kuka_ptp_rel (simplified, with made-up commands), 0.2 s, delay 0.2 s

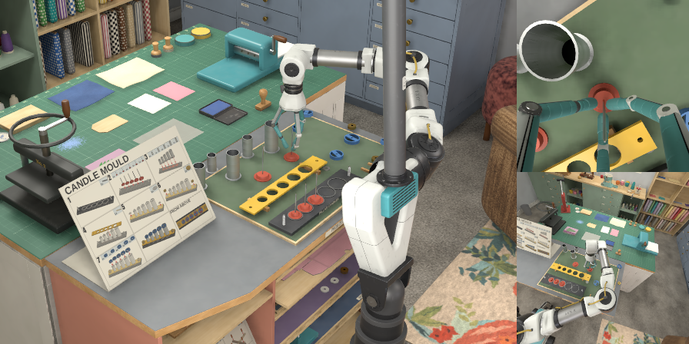R joints 119 58 -111 87 -79 88 -2, 578 -320 917, 0 0 -100, -87 -50 0, 13, tips 0 -15 199, 10 6 199, -11 7 199. Torso joints 256. Base. Camera -770 1438 2275, 54 -64 -55, -76 -65 1

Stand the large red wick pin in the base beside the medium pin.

GRIP(10.3)
SET_thumb({thumb_x 0.0, thumb_y 0.8, thumb_z 1.5})
SET_index({index_x 4.0, index_y 1.9, index_z 1.3})
SET_middle({middle_x -2.5, middle_y 0.8, middle_z 1.3})
